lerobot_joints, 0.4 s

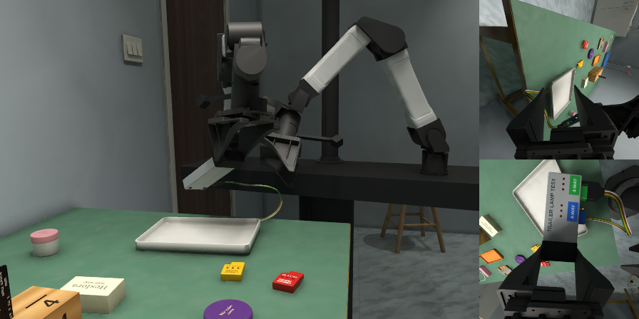R joints 32 45 47 76 95 -37, 481 -87 171, 21 3 -98, -91 37 -19, 60. L joints 66 25 109 21 137 -19, 339 2 108, 78 4 -62, 59 26 76, 55. Camera 1193 294 293, -88 -44 -16, -44 90 -3
{"right_j1.pos": 31.9, "right_j2.pos": 45.5, "right_j3.pos": 47.1, "right_j4.pos": 75.9, "right_j5.pos": 94.9, "right_j6.pos": -37.3, "right_grip.pos": 79, "left_j1.pos": 66.1, "left_j2.pos": 25.4, "left_j3.pos": 109.3, "left_j4.pos": 21.1, "left_j5.pos": 137.0, "left_j6.pos": -18.7, "left_grip.pos": 73}

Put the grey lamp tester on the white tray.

{"right_j1.pos": 34.3, "right_j2.pos": 48.0, "right_j3.pos": 47.0, "right_j4.pos": 76.7, "right_j5.pos": 99.7, "right_j6.pos": -49.4, "right_grip.pos": 73, "left_j1.pos": 65.5, "left_j2.pos": 20.4, "left_j3.pos": 119.5, "left_j4.pos": 14.5, "left_j5.pos": 137.1, "left_j6.pos": -20.0, "left_grip.pos": 73}
